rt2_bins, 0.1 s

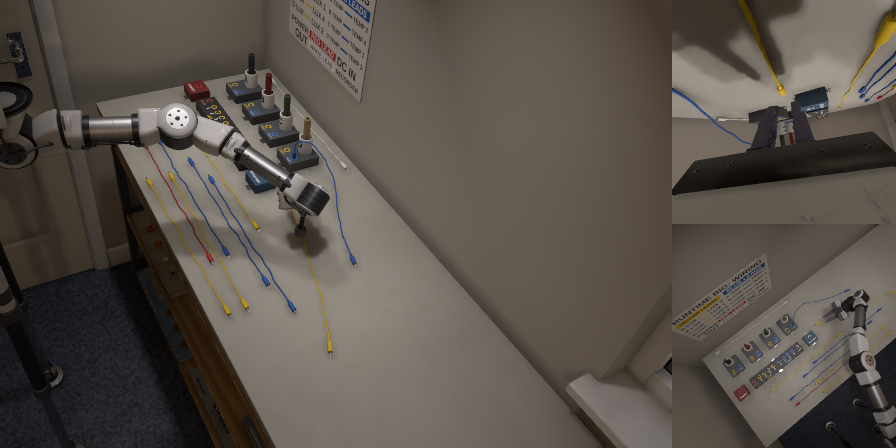R 862 -183 907, 17 75 -64, -98 22 0, 21. Base. Camera 228 -1294 2047, 42 59 -69, 86 -49 10

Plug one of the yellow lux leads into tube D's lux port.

0 128 128 128 128 128 128 206 128 128 128
